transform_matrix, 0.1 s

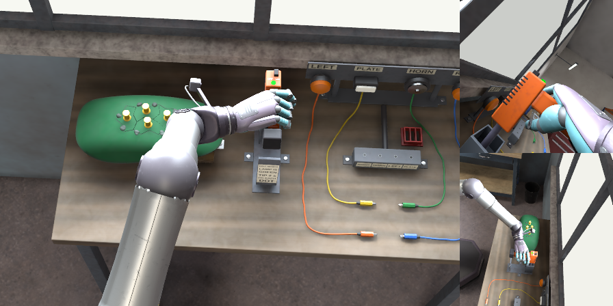R 696 -268 199, 23 -68 -70, 28 -64 72, 6, tips 17 25 128, 25 63 122, 7 29 88, -8 26 83, -22 41 103. Camera -95 -200 1649, 42 3 -90, 9 -100 1
matrix: 0.934 0.278 0.226 0.696 0.355 -0.640 -0.682 -0.268 -0.045 0.717 -0.696 0.199; gripper: 0.006; thumb: 0.017 0.025 0.128; index: 0.025 0.063 0.122; middle: 0.007 0.029 0.088; ring: -0.008 0.026 0.083; little: -0.022 0.041 0.103

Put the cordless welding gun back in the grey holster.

matrix: 0.933 0.277 0.227 0.695 0.356 -0.642 -0.679 -0.267 -0.042 0.715 -0.698 0.175; gripper: 0.000; thumb: 0.014 0.035 0.126; index: 0.024 0.060 0.121; middle: 0.007 0.028 0.085; ring: -0.008 0.024 0.080; little: -0.021 0.041 0.102
